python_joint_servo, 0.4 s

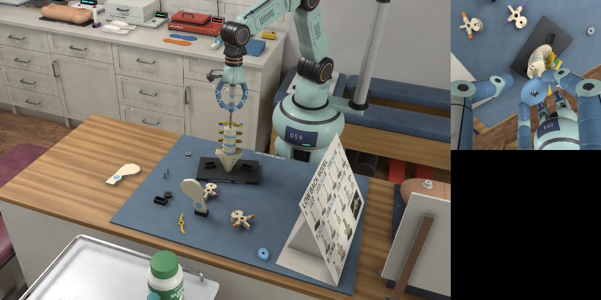R joints 25 18 87 7 66 131, 491 -203 324, 13 3 -99, -93 -35 -13, 44, tips 0 -27 145, 29 14 146, -29 13 146. Torso joints 321. Base. Camera 1747 229 1054, -77 -28 -57, -36 93 3
arm.servo_j([0.443, 0.308, 1.516, 0.127, 1.156, 2.291])
arm.gripper.move(0.044)
arm.move_thumb(0.000, -0.027, 0.145)
arm.move_index(0.029, 0.014, 0.146)
arm.move_middle(-0.029, 0.013, 0.146)
torso.move(0.321)
base.move(0.000, 0.000, 0.000)

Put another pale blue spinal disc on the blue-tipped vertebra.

arm.servo_j([0.439, 0.339, 1.594, 0.126, 1.052, 2.282])
arm.gripper.move(0.030)
arm.move_index(0.022, 0.013, 0.144)
arm.move_middle(-0.022, 0.012, 0.144)
